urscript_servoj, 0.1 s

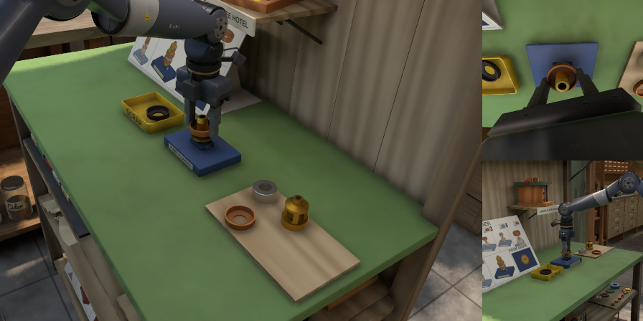R joints -4 59 48 0 72 2, 669 45 935, 0 0 -100, 3 -100 0, 55. Torso joints 523. Base. Camera 63 -524 1436, 65 49 -58, 64 -77 7
servoj([-0.0714, 1.0375, 0.8418, 0.0051, 1.2604, 0.0372])
rq_move(127)
set_torso([0.523])
set_base([0.000, 0.000, 0.0000])

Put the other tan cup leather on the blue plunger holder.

servoj([-0.0719, 1.0498, 0.8464, 0.0046, 1.2446, 0.0378])
rq_move(94)
